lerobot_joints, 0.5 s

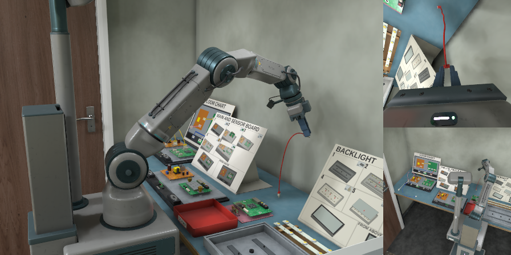R joints 9 41 31 68 -41 60 78, 749 43 1112, 39 -19 -90, 72 67 17, 14. Torso joints 547. Base. Camera -164 -950 1431, 40 89 -23, 91 -41 0
{"j1.pos": 8.9, "j2.pos": 40.7, "j3.pos": 30.5, "j4.pos": 68.4, "j5.pos": -41.1, "j6.pos": 59.6, "j7.pos": 77.6, "grip.pos": 12, "t1.pos": 547.0, "forward.pos": 0.0, "left.pos": 0.0, "turn_left.pos": 0.0}

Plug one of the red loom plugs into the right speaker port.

{"j1.pos": 16.8, "j2.pos": 38.3, "j3.pos": 44.8, "j4.pos": 60.3, "j5.pos": -31.3, "j6.pos": 80.3, "j7.pos": 40.4, "grip.pos": 0, "t1.pos": 547.1, "forward.pos": 0.0, "left.pos": 0.0, "turn_left.pos": 0.0}
